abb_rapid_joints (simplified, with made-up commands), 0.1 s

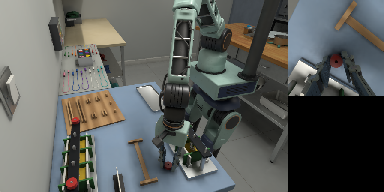R joints -30 46 19 100 -23 37 13, 397 355 23, 1 1 -100, 76 -65 0, 27. Torso joints 439. Base. Camera 615 760 586, -25 -81 -53, -96 30 1
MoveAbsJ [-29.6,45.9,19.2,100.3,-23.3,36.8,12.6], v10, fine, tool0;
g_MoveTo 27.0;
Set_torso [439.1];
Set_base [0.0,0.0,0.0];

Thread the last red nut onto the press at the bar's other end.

MoveAbsJ [-29.0,44.1,20.0,100.6,-22.6,38.4,11.8], v80, fine, tool0;
g_MoveTo 0.1;
Set_base [0.0,0.1,0.0];
